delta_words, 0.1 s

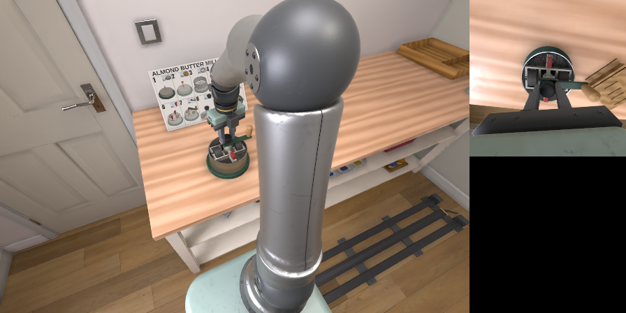R -26 496 494, 0 100 0, 82 0 58, 29. Camera 628, 0 77 64, 100 0 0

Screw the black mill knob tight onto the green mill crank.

R near 1 cw 27 close 29
